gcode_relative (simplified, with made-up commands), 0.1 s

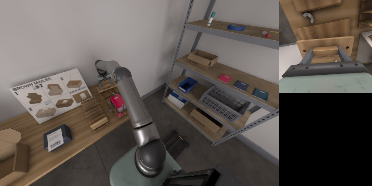R 743 -58 883, 5 0 -100, 8 100 0, 79. Base. Camera -3 101 1490, 55 -42 -72, -60 -80 0

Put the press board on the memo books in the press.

G91 G1 X-15.0 Y-0.2 Z10.2 A0.0 B0.0 C-5.7 S69.3
